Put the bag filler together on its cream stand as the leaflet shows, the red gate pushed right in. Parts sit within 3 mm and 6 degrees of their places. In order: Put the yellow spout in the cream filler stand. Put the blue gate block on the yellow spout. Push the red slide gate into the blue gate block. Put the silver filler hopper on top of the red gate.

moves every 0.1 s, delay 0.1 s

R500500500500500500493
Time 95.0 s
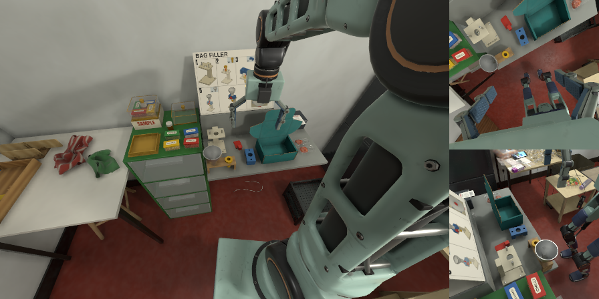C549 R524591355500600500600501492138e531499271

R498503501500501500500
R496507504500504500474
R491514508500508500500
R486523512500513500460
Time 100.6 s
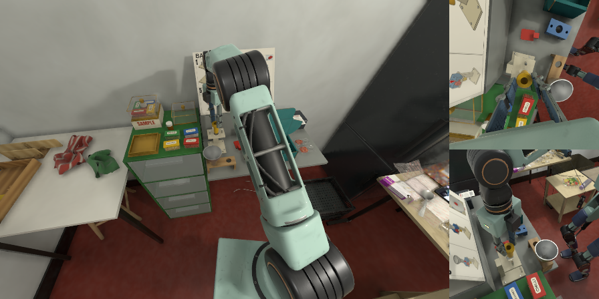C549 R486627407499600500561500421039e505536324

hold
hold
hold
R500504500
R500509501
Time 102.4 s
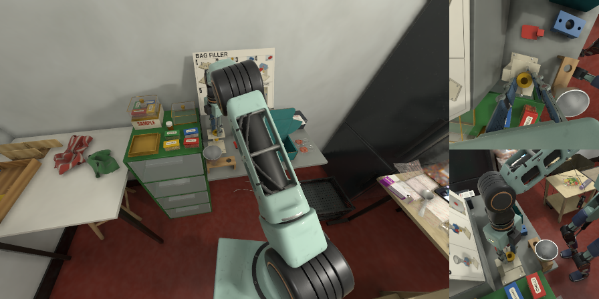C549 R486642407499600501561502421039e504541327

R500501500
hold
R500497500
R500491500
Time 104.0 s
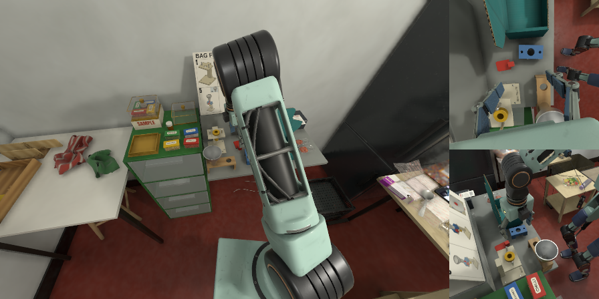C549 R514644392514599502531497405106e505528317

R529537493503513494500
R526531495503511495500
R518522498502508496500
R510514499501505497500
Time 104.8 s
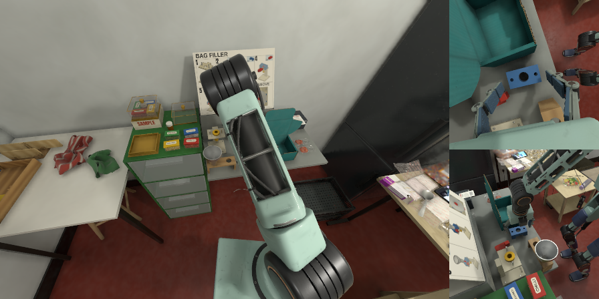C549 R530664388525597502507500400106e500538323

hold
hold
R501505500501500500500
R502511500
R504518500
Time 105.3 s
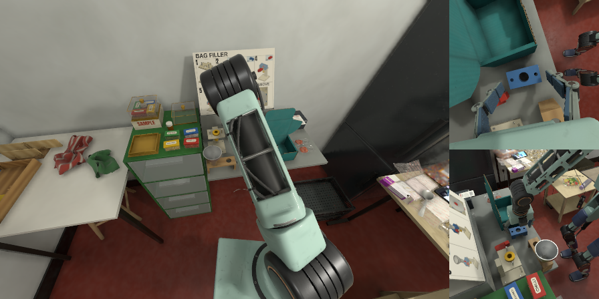C549 R530666388525597503507501400106e500539324

R505521501
R505517501
R503511500
R501505500
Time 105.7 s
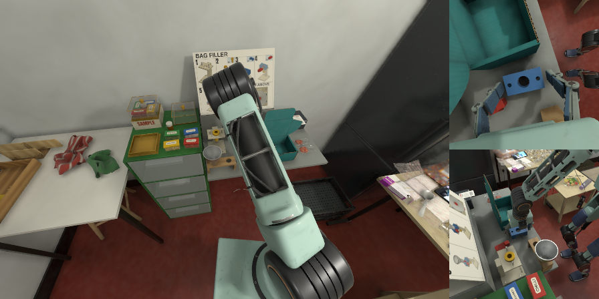C549 R532673388525597502507500400106e501544327

hold
hold
R501500500500500500473
hold
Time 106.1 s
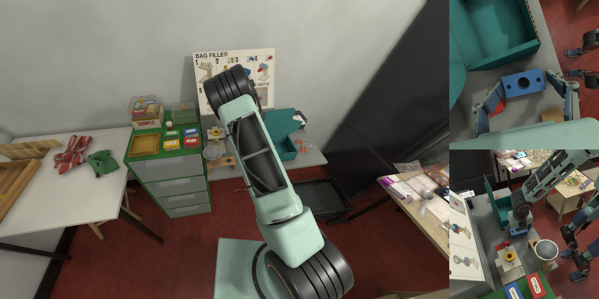C549 R533674389525597503507501400106e501544327

hold
hold
hold
hold
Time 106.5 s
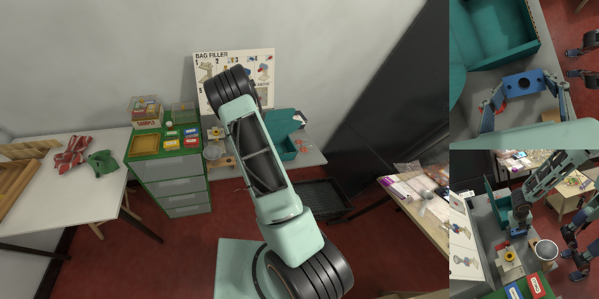C549 R533674389525597503507501400087e501544327

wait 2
R499495500
R498489500500498500500
R495481500499491501500
R491475499498483503500
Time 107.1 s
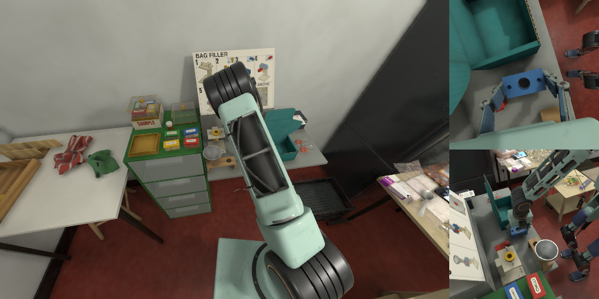C549 R532671388525597503510501401087e501542326

R486469500498477504500
R481465500498473504500
R477464501498471503500
R476464502498470502500
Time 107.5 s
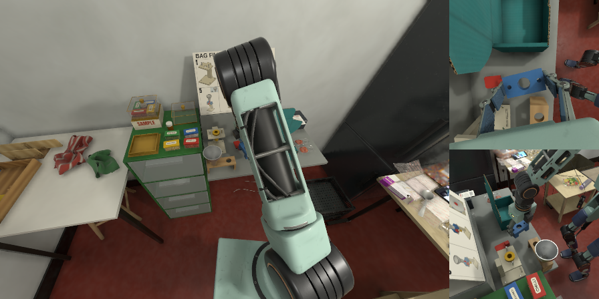C549 R525657388517598509545500411087e507530320

R475465504499470502500
R472466506500470502500
R469468508501470502500
R467471512501470501500
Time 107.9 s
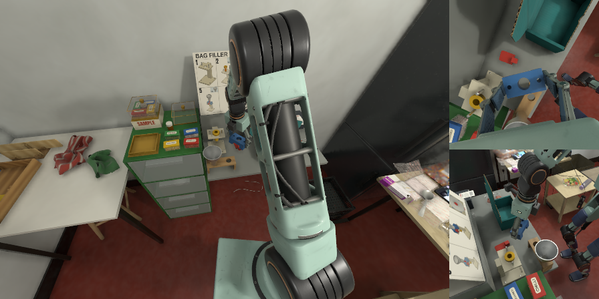C549 R514642390510598515580501440087e512520312

R465475517502470500500
R463480521503470500500
R463486523503471500500
R466493523504474500500
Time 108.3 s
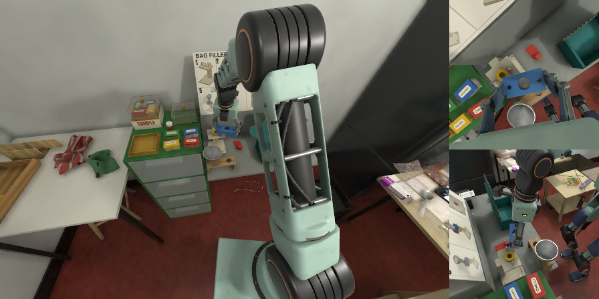C549 R498631398502598521598502482087e515518310

R472500521504478500500
R479505516503483500500
R487506510502489500500
R494505505502494500500
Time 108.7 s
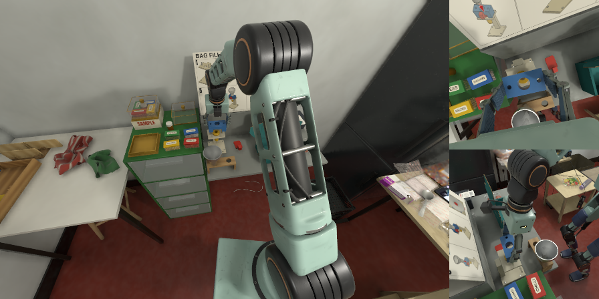C549 R487632406496597525599501512087e515522315

R497503501
R499502500
hold
hold
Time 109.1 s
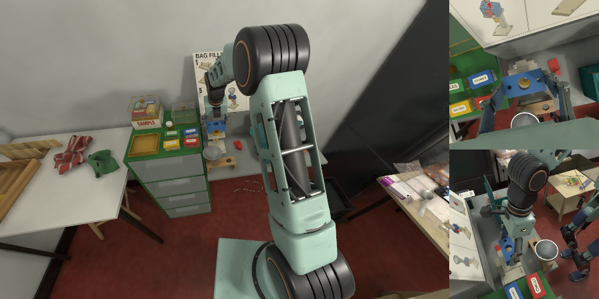C549 R486633407495596526599501516087e515524316

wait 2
R500502500500499500500
R499504501
R499505501
R499505501
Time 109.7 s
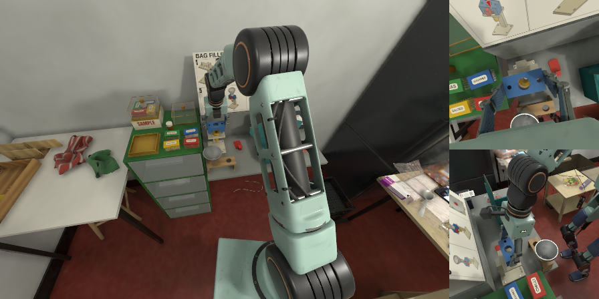C549 R486634407494596526599501516087e515524317

R500505500
R501505499
R501506500
R500506500
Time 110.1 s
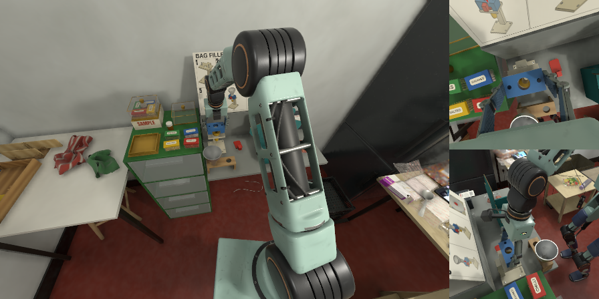C549 R486637407494596526599501516087e514525318

R500505500
R500505500
R500505500
R500505500
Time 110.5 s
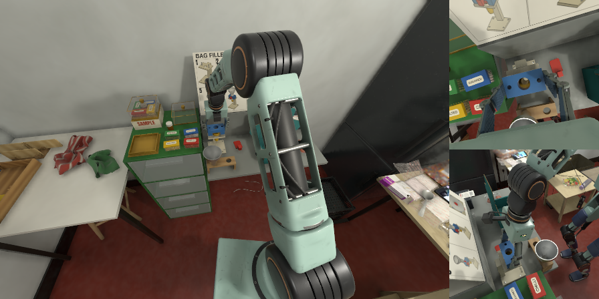C549 R486639407494596526599501516087e514526319

R500505500
R500505500
R500505500
R500505499
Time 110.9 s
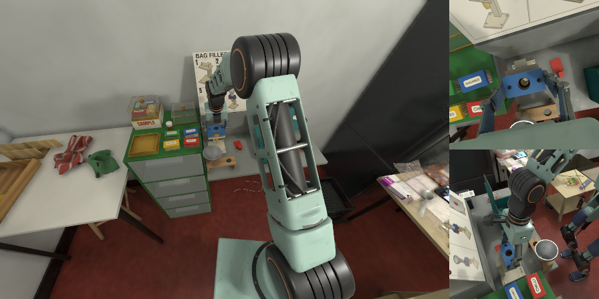C549 R486641407494596526599501516087e514527319

hold
R500500500
hold
hold
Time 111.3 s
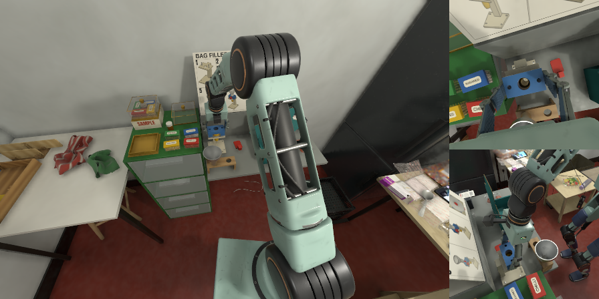C549 R486641407494596526599501516087e514527319

hold
hold
hold
R500500500500500500513
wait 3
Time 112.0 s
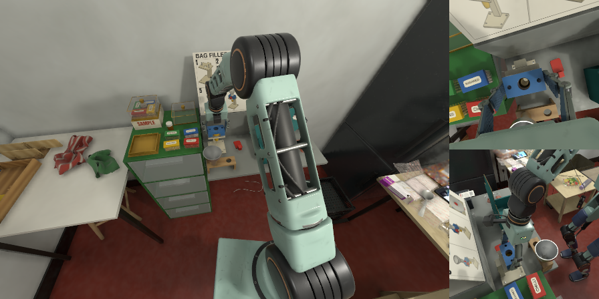C549 R486641407494596526599501516100e514527319

R500499499
R500494498
R500487496
R501476493
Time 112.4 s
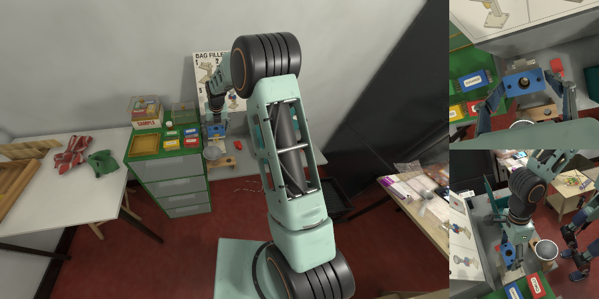C549 R486640407494596526599501516101e514526319

R504468490500500500485
R511470488502499500500
R520479487503498500468
R529494486504498501500
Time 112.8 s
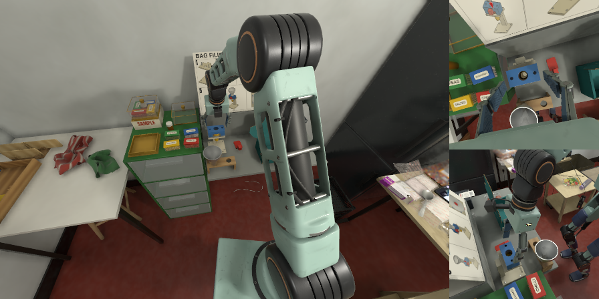C549 R488629403494596528599501517089e517519311

R536508486505498502469
R539522488505498502500
R538532491505498501476
R535540496506498501500
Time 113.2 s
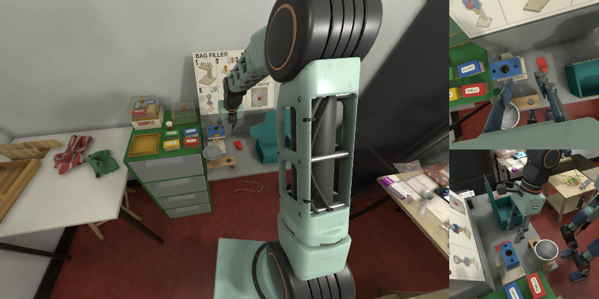C549 R503631397491593535598502520049e525513306

R531544499506497501500
R526546502506497501500
R522547504506498502500
R517541505505498502500
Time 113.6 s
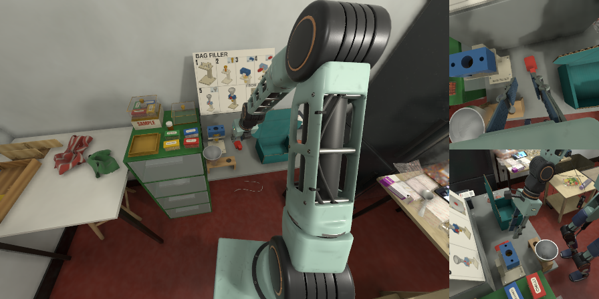C549 R517652397488589544597501525037e538522317

R512534505504498501500
R506523505503499500500
R502513504502500500500
R501506503
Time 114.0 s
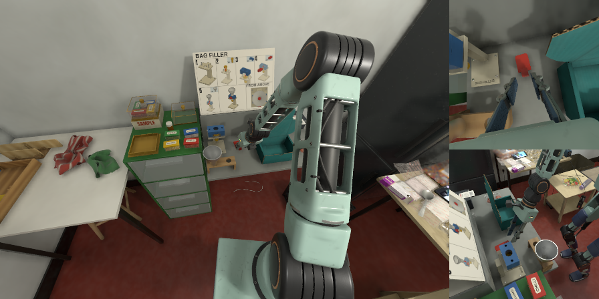C549 R522665399486587548596501527037e543529323

hold
hold
hold
hold
R499504503
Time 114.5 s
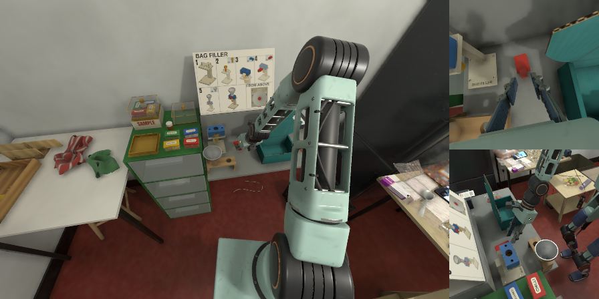C549 R522666400486586549596501526037e544530324

R499508506
R498512509
R498515509
R498513508
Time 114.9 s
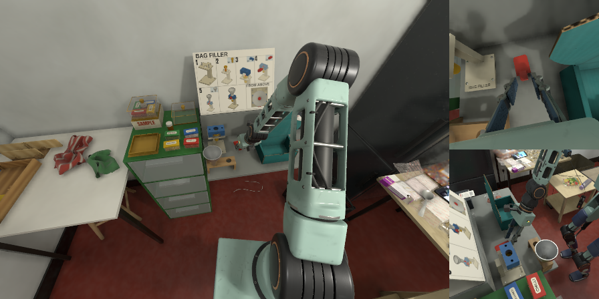C549 R521671403486586548596501526037e543535328

R499508505
R499503502
hold
hold
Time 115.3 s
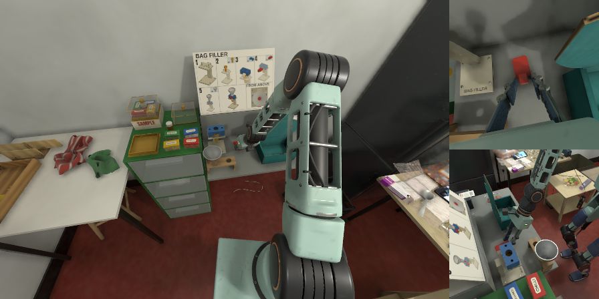C549 R521673404486586548596501526037e543537329

R500500500500500500474
hold
hold
hold
hold
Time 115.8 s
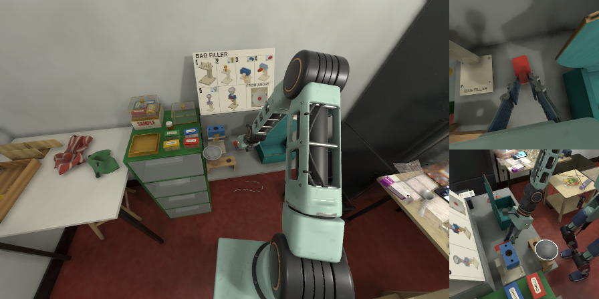C549 R521673404486586548596501526019e543537329

hold
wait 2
R500494500
R500486499
R498475494499501500500
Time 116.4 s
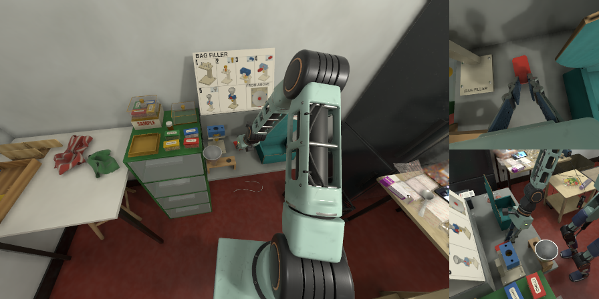C549 R521671404486586549596501526019e543535328

R496465487498502500500
R494458480498503499500
R493457474498503499500
R490458470498503500500
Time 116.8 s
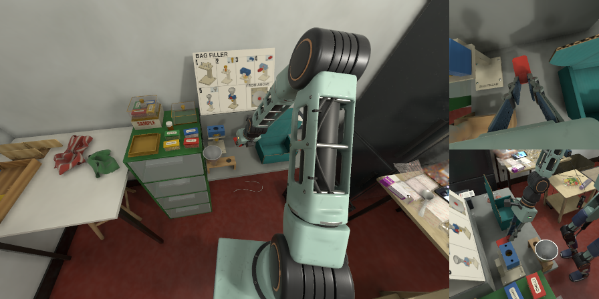C549 R519658399487587547597501524019e539524320

R486461468497502500500
R479465470497502499500
R472468473498503499500
R463476479498502499500
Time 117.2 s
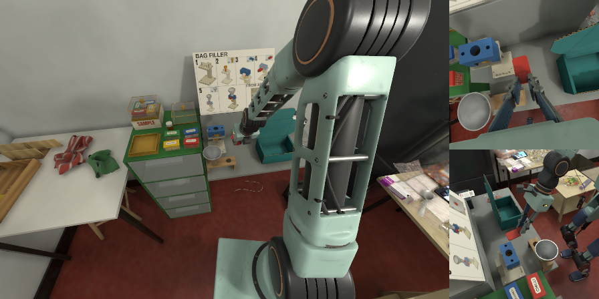C549 R513641386489589545598501520019e531510302

R459485486498502499500
R460497495
R466505502499501500500
R479507505
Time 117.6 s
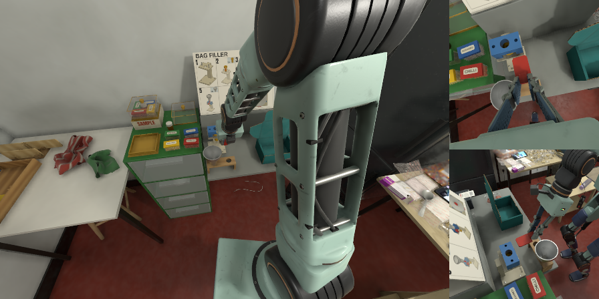C549 R495635379492590543598501517019e514508293

R489504506
R495502504
hold
hold
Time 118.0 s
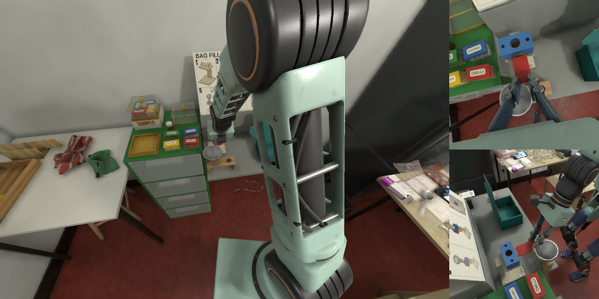C549 R490637381492590543599501517019e512509295

hold
hold
R500501501500501500500
R500502503
R499502504
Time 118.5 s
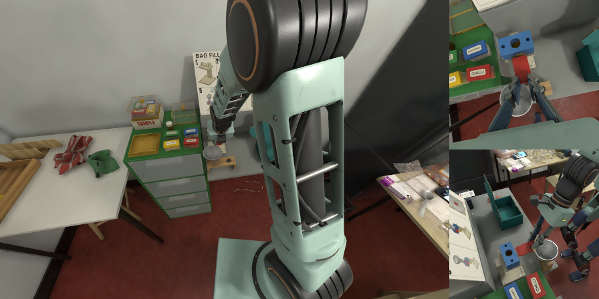C549 R490637381492590543599501516019e512509295

R499501505
R499500505
R499500506
R499500505501500500500
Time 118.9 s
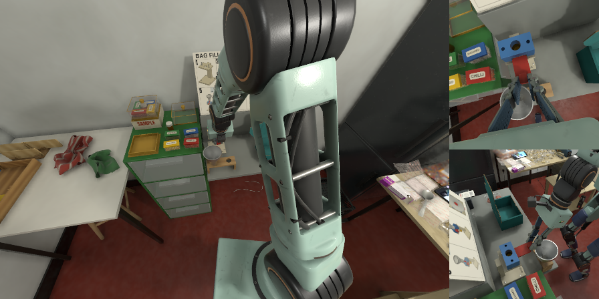C549 R490638383492590543599501516019e511510296

R500501505502500500500
R500502504503500500500
R499503504504500501500
R499503504505500501500
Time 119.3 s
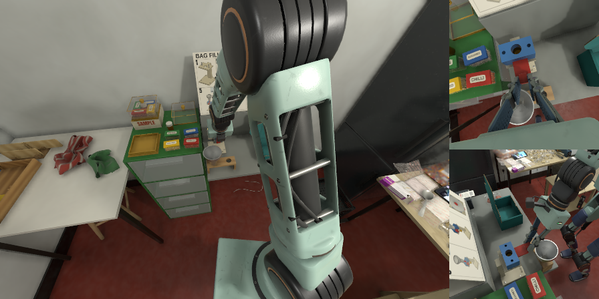C549 R490638386492589545599501516019e510511297

R500502505
R500501505502500500500
R499501505
R499501505
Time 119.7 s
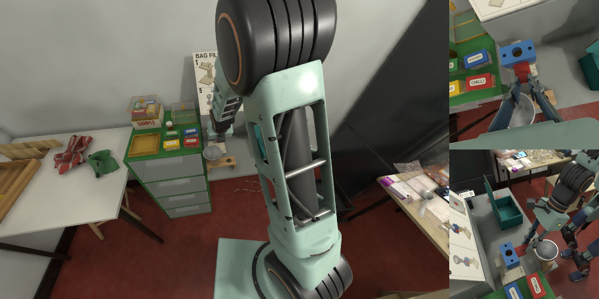C549 R489639388491586549599501516019e509512298

R499500506
R499500505
R499500505
R499501505
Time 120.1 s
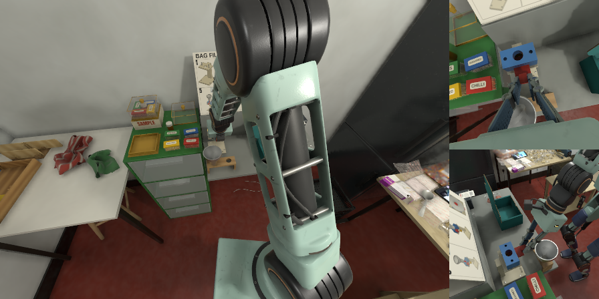C549 R489639390491586550599501516019e509513299

R499501506
R499500506
R499500506
R499501506
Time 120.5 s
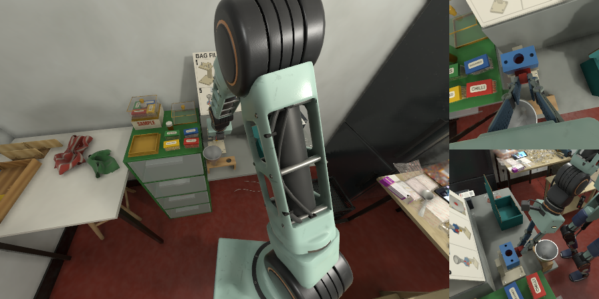C549 R488639393491586550599501516019e509514301

R499501505
R500501505
R500501505
R499501505
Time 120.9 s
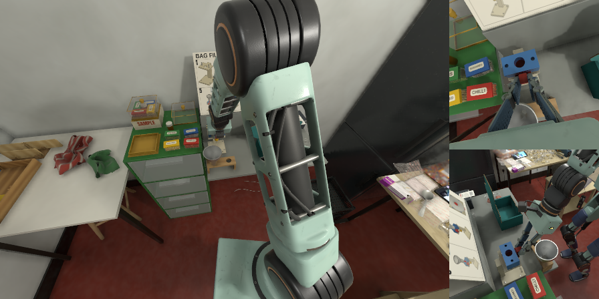C549 R488639395491586550599501516019e509515303

R500500500
hold
hold
hold
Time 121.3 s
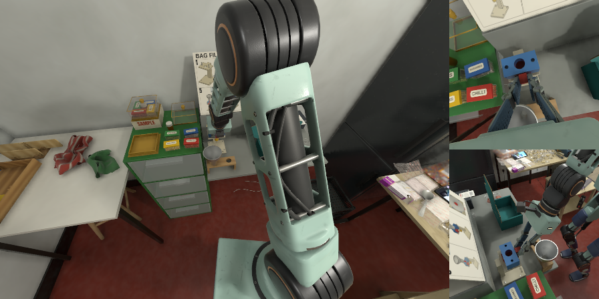C549 R488639395491586550599501516019e509515302

hold
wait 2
R499501502
R499501503
R499501504
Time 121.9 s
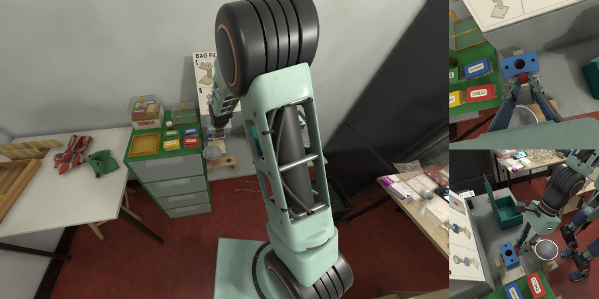C549 R488639396491586550599501516019e508515303

R499501505
R499501506
R500501501500500500500
hold
